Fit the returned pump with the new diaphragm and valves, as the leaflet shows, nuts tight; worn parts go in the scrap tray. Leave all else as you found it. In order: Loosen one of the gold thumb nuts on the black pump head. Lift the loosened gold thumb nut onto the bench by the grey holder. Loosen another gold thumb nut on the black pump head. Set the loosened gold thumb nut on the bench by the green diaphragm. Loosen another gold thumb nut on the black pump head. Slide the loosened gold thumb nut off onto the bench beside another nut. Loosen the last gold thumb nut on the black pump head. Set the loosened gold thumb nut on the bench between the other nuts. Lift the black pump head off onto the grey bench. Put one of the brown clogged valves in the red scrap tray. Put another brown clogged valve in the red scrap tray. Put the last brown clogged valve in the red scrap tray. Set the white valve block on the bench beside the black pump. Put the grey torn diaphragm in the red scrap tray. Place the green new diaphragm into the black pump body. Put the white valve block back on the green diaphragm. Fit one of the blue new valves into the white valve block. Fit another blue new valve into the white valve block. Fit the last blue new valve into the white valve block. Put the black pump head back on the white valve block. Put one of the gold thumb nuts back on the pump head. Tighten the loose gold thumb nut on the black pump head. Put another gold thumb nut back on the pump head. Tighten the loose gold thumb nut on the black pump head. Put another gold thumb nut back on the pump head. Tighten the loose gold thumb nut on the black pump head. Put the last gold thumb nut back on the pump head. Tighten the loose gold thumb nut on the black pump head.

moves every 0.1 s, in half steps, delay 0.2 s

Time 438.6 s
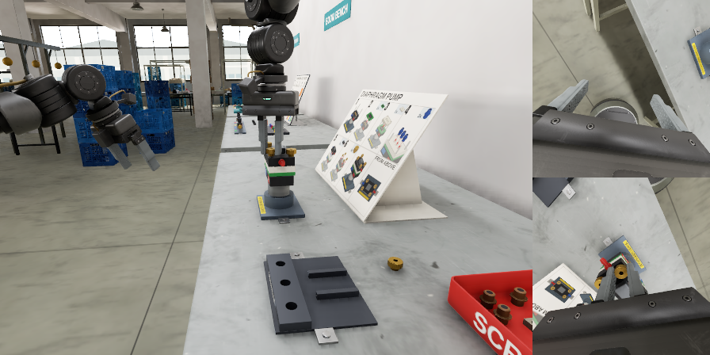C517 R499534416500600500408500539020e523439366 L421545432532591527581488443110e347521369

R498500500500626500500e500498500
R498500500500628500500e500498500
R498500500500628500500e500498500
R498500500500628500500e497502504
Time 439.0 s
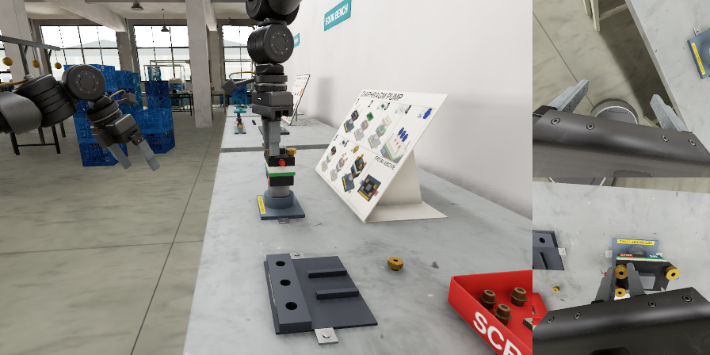C517 R500534416500600500472500596020e523441366 L421545432532591527581488443110e347521369

R498500500500626500500e497498506
R498500500500628500500e500500500
R498500502500628500500e500500502 Le495500505
R498500502500628500500e497498504
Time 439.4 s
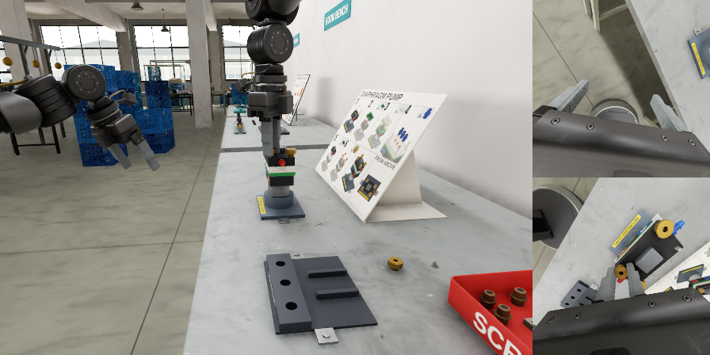C517 R500534416500600500558500581020e523441366 L421545432532591527581488443110e347521369

R498500502500628500500e498502502
R498500502500628500500e500500498
R500500502500628500500e500504498
R500500502500618500510
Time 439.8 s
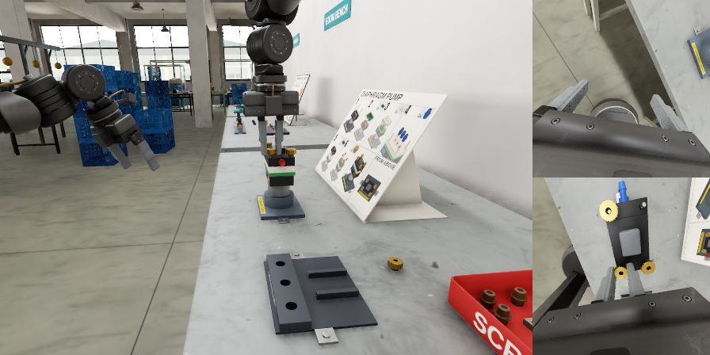C517 R499534416500600500600500505020e523441366 L421545432532591528581488443110e346521370

R500500502500578500506
R500500502500532500500
hold
R500500498500492500500
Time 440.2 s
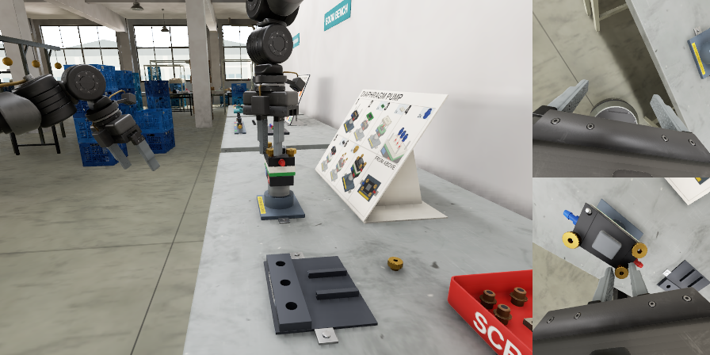C517 R499534416500600500581500441026e523444365 L421545432532591527581488443110e347521370

R500500498500450500500
R500500500500404500500e499474506
R500500502500378500500
R500500500500374500500
